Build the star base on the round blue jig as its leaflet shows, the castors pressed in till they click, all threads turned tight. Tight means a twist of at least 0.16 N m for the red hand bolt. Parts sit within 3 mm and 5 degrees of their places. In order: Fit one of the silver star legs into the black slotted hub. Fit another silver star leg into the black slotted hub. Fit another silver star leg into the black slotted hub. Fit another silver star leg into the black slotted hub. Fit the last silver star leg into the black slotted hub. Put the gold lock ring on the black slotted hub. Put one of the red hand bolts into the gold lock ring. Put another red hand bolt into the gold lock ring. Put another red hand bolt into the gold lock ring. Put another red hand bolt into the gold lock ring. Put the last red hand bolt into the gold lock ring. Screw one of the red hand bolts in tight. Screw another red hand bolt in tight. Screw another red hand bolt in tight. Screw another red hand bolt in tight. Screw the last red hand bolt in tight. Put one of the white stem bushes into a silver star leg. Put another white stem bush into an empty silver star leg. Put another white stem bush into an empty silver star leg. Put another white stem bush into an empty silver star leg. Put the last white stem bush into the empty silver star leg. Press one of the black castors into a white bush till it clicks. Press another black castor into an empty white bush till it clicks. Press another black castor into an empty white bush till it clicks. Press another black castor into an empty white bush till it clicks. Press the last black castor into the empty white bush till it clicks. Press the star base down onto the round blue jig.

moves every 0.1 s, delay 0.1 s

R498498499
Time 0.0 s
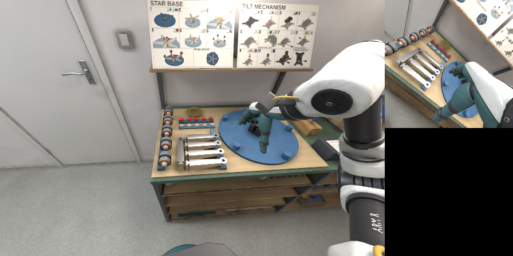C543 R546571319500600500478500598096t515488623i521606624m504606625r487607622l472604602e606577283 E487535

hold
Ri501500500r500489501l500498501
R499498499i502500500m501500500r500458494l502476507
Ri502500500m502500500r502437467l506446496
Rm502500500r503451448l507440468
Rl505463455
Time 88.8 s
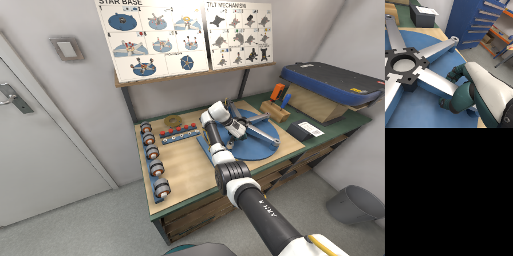C543 R565636381514596526589499455041t516518624i523575626m506574625r490541559l478540553e534602300 E487535

R499489499r500500502
R499479499r500500502l500500502
R499468499500499500500r500499503
R499464501500497500500
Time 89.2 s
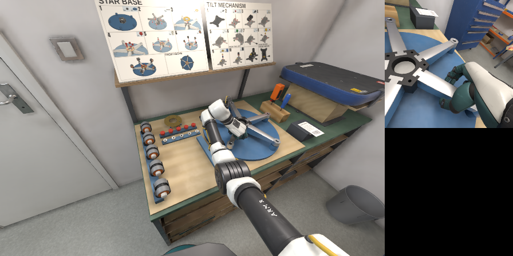C543 R565632381514596526589499455041t515519624i523575626m506575625r490541563l478539556e534601301 E487535

R498472505499491500500r500500502l501500502
R496486509498485500500
R495496511497482501500
R494499512497481501500
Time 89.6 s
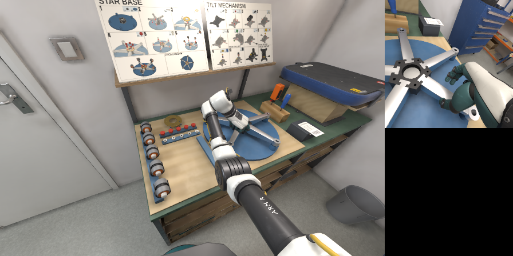C543 R564622383511596526594499466041t515519624i523575626m506575625r490540566l479539559e534599302 E487535

R494499511497481500500
R494498511498482500500
R495499510498484500500
R497501507499488500500
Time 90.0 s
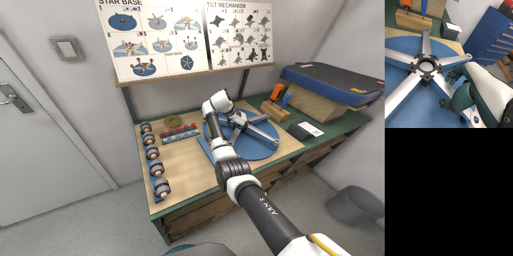C543 R562622388503597523600498492041t515519624i523575626m506575625r490540566l479539559e534599302 E487535

R498501503500493500500
hold
hold
hold
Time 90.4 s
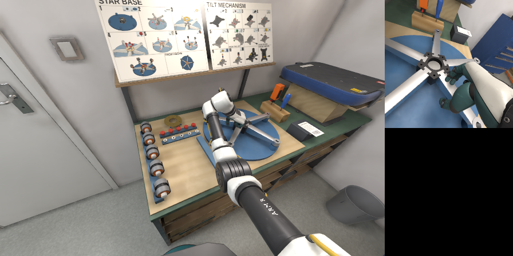C543 R561623391501597523600499503041t515519624i523575626m506575625r490540566l479539559e535600301 E487535

B500500501
B500498508
B500494522
B499489538
B499486553
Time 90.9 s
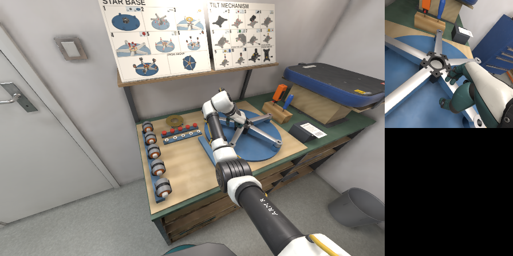C543 R561623391501597523600499503041t515519624i523575626m506575625r490540566l479539559e535600302 E487535

B499483563
B500481570
B500480574
B500480573
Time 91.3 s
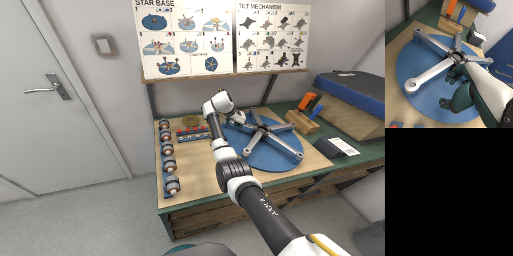C543 R561623391501597523600499503041t515519624i523575626m506575625r490540566l479539559e535600302 E487535

B499482569
B499484560
B499487548
B500491533
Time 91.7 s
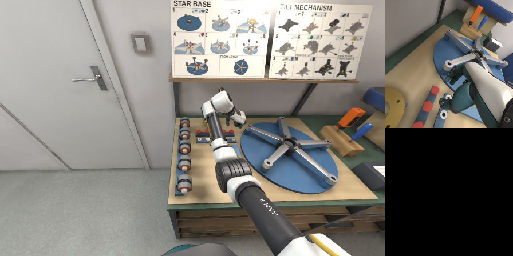C543 R561623391501597523600499503041t515519624i523575626m506575625r490540566l479539559e534600301 E487535

B500496516
hold
hold
R499497498500500500500
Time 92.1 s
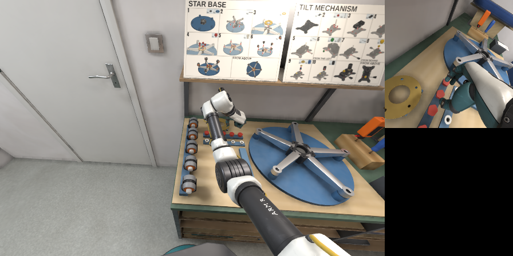C543 R561623391501597523600498503041t515519624i523575626m506575625r490540566l479539559e534600301 E487535

R500498499
hold
hold
hold
